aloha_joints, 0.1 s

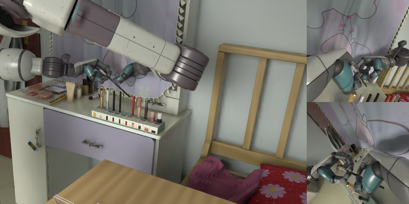R joints 80 43 -74 89 112 -52 13, 673 -33 149, -58 54 -61, 78 58 -23, 0, tips 24 46 134, 27 68 135, 9 56 79. L joints 51 45 -61 117 -22 -30 127, 668 -14 167, 35 -81 -47, -92 -21 -32, 0, tips 24 -45 133, 28 -67 135, 9 -54 81. Torso joints 488. Base. Camera -440 -879 551, 82 46 -33, 51 -86 8
[0.894, 0.781, -1.068, 2.037, -0.382, -0.531, 2.224, 0.00, 0.024, -0.045, 0.133, 0.028, -0.067, 0.135, 0.009, -0.054, 0.081, 1.401, 0.751, -1.285, 1.556, 1.959, -0.913, 0.220, 0.00, 0.024, 0.046, 0.134, 0.027, 0.068, 0.135, 0.009, 0.056, 0.079, 0.488, 0.000, 0.000, 0.000]

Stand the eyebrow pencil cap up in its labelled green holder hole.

[0.895, 0.782, -1.068, 2.037, -0.381, -0.531, 2.224, 0.00, 0.025, -0.053, 0.129, 0.029, -0.059, 0.131, 0.009, -0.055, 0.080, 1.401, 0.751, -1.285, 1.555, 1.960, -0.914, 0.219, 0.00, 0.024, 0.044, 0.134, 0.027, 0.069, 0.135, 0.009, 0.055, 0.080, 0.488, 0.000, 0.000, 0.000]
